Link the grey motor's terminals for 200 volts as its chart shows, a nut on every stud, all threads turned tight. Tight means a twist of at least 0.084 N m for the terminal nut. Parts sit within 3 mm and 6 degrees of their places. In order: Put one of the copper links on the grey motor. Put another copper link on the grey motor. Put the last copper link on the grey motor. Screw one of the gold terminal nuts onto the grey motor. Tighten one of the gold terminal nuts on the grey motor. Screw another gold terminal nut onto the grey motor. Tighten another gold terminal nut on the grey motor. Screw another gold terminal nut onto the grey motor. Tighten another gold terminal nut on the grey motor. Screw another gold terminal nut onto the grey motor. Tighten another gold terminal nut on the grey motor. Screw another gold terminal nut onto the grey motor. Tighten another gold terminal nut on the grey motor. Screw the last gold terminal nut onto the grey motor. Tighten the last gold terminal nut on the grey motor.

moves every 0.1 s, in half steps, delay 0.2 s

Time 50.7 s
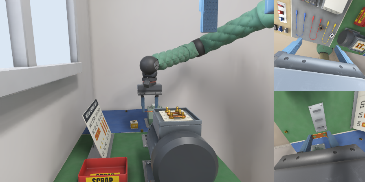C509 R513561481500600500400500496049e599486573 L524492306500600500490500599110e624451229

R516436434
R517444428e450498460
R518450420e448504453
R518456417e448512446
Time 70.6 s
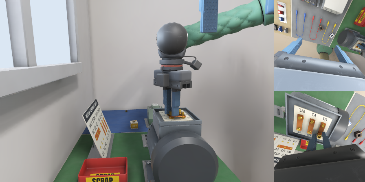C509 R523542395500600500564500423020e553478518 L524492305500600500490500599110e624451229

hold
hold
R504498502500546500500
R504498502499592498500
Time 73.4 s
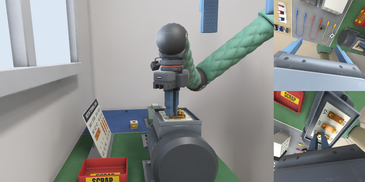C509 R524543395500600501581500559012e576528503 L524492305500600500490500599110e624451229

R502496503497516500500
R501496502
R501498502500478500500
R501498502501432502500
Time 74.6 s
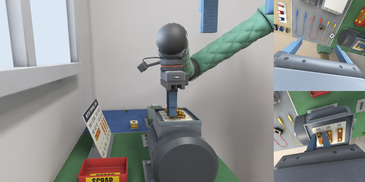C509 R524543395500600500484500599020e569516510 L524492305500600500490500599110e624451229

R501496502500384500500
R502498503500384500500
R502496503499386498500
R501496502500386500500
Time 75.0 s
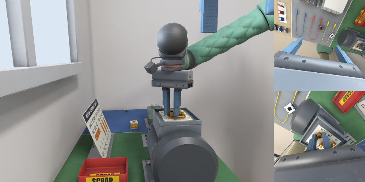C509 R524542395500600500415499552020e563505514 L524492305500600500490500599110e624451229

R503496500500388500500
R503496500500388500500e480458500
R502496503500388500500
R502496503500388500500
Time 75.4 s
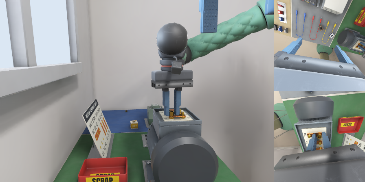C509 R524542395500600500404500471020e560496516 L524492305500600500490500599110e624451229

R502498503500390500500
R502498503500390500500
R501496502500390500500
R501496502500390500500
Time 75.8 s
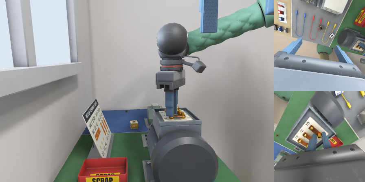C509 R524542395500600500457500409020e557488518 L524492305500600500490500599110e624451229

R504498502500390500500
R501496502500388500500
R501496502500392500480e487470492
R501496502499426498500
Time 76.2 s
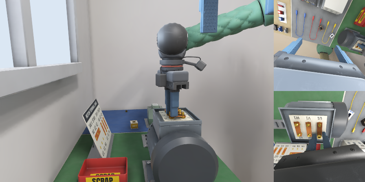C509 R524542395500600500538500407020e554481518 L524492305500600500490500599110e624451229

hold
R504498502500494500500
hold
hold
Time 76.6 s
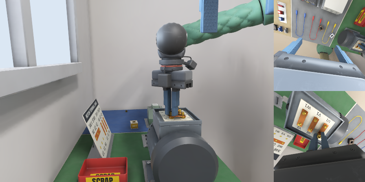C509 R523542395500600500573500432012e553477518 L524492305500600500490500599110e624451229

R504498502500548500500
R504498502500594500500
R504498502500610500500
R504496502500612500500
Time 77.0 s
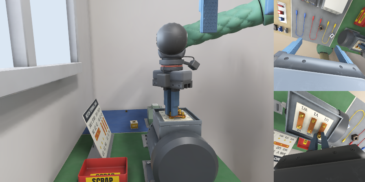C509 R523542395500600500556500417012e553478518 L524492305500600500490500599110e624451229

R504496502500614500500e507532490
R504496502498614501500
R504496502498612501500
R504496502500612500500
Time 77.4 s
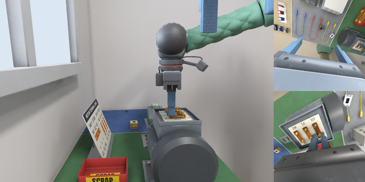C509 R523542395500600500477500403012e555484518 L524492305500600500490500599110e624451229

R503496500499610498500
R503496500499612498500e509536486
R503496500500612500500
R503496500500612500500
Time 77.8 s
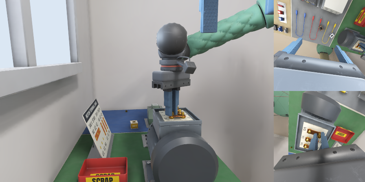C509 R524542396500600500413500451012e558492517 L524492305500600500490500599110e624451229

R503496500498616501500
R503496500498618501500
R503496500498618501500
R503496500498618501500e516544478
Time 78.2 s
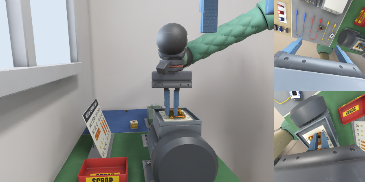C509 R524542396500600501405500532012e561500516 L524492305500600500490500599110e624451229

R503496500497620500500
R501496502498618501500
R501496502498616501500
R501496502498618501500
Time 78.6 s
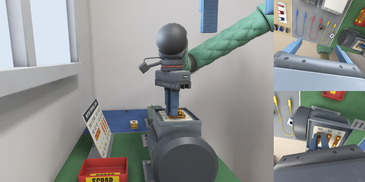C509 R524542395500600500464500593012e565509513 L524492305500600500490500599110e624451229

R501496502498618501500e524550465
R501496502498618501500
R501496502498620501500
R501496502498620501500
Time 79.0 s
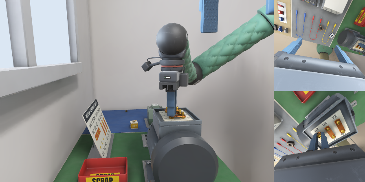C509 R524543395500600501547500588012e571521508 L524492305500600500490500599110e624451229

R501496502498594501510e525542459
R502496503498552501508
hold
hold
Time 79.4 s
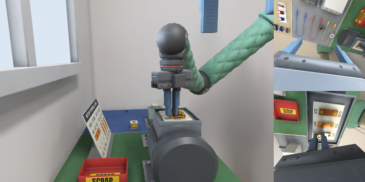C509 R524542395500600500595500532020e578532500 L524492305500600500490500599110e624451229

R501496502499480498500
R501496502500436500500
R501498502500402500500
R502498503500388500500e460440530
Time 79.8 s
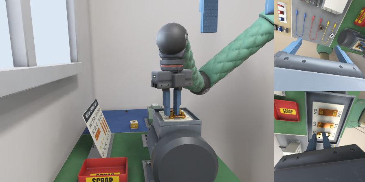C509 R524542395500600500591500541020e578532500 L524492305500600500490500599110e624451229

R502496503500390500500
R501494502500390500500
R501496502499390498500
R501496502499390498500
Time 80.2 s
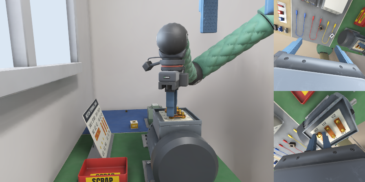C509 R524542395500600500532500595020e571521508 L524492305500600500490500599110e624451229

R502496503500388500500e472450513
R502498503500388500500
R502496503500388500500
R504496502500388500500
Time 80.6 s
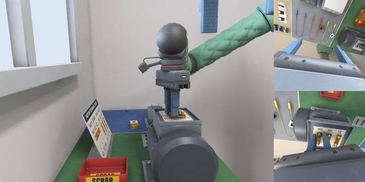C509 R524542395500600500452499587020e566510512 L524492305500600500490500599110e624451229

R501496502500388500500
R501498502500386500500e478456501
R501496502499388498500
R502496503500390500500
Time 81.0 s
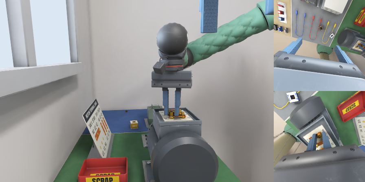C509 R524542395500600500402499521020e562501515 L524492305500600500490500599110e624451229

R502496503500388500500
R504496502500388500500
R501496502500386500500
R501498502500388500500
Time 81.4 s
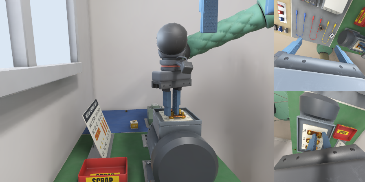C509 R524542395500600500418500442020e558492517 L524492305500600500490500599110e624451229

R501496502500408500480e485470493
R504498502500452500500
hold
hold
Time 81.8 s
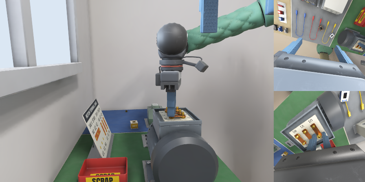C509 R524542395500600500476500403015e556485518 L524492305500600500490500599110e624451229

hold
hold
R503498500500548500500
R503498500500594500500
R503498500498614501500
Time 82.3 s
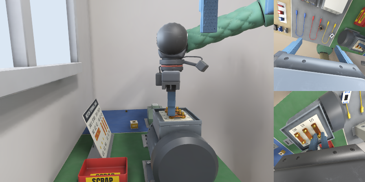C509 R524542395500600500478500403012e555484518 L524492305500600500490500599110e624451229

R503498500498614501500
R503498500498616501500
R503498500497616500500e512538486
R503498500497616500500
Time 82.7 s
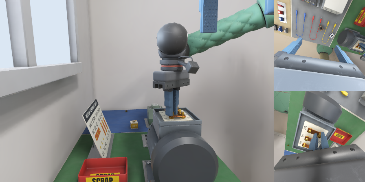C509 R524542395500600501417500444012e558491517 L524492305500600500490500599110e624451229

R503496500498616501500
R503496500500614500500
R503496500499614498500
R503496500498614501500
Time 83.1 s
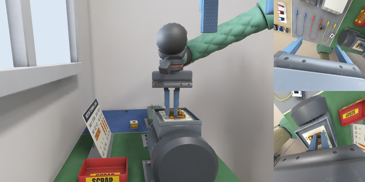C509 R524542395500600500403500525012e561499516 L524492305500600500490500599110e624451229

R503496500498614501500e516544478
R503496500498614501500
R501496502498612501500e518540477
R503496500498594501500e498502491
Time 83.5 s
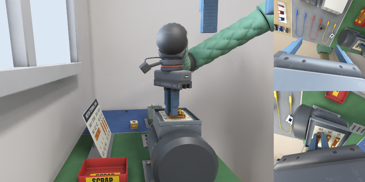C509 R524542395500600501455499589012e565509513 L524492305500600500490500599110e624451229

R501496502498578501500e481466504
R501496502497568500500e482472503
R501496502500566500500e486476501
R502496503500568500500e491490494
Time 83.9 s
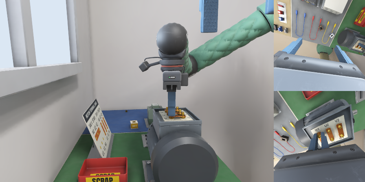C509 R524542395500600500524500597012e566510513 L524492306500600500490500599110e624451229

R501496502500564500500
R501496502500540500500
hold
hold
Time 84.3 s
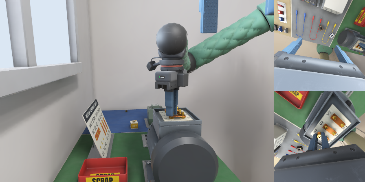C509 R524542395500600500565500576014e565508513 L524492305500600500490500599110e624451229

hold
R501496502498500501510
R501496502498500501506
hold
